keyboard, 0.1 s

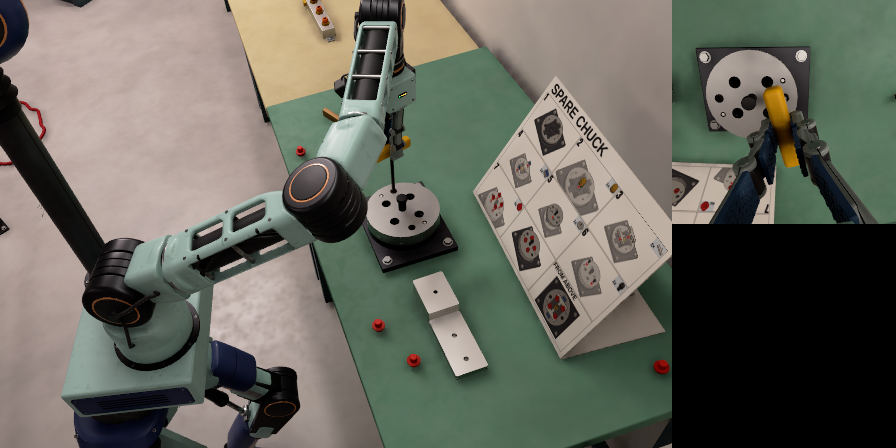R 8 831 926, 0 100 1, -51 -1 86, 17. Base. Camera 1015, -9 75 66, 99 12 0

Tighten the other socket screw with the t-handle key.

> f1 x17
